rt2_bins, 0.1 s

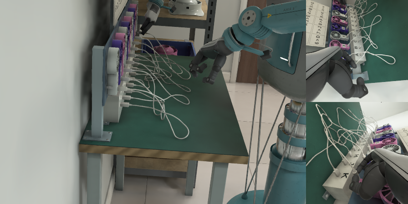R 461 -559 134, 45 -14 -88, 31 95 0, 1, tips 18 36 107, 18 58 108, 7 45 62. L 498 191 201, 48 12 -87, -22 97 1, 18, tips 17 -24 106, 17 -70 108, 7 -44 75. Base. Camera 940 1234 605, -27 -88 -39, -96 27 6

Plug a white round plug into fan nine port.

0 130 128 128 128 128 128 255 128 128 128 128 128 128 128 128 128 128 128 128 128 128 128 208 128 128 128 128 128 128 128 128 128 128 128 128
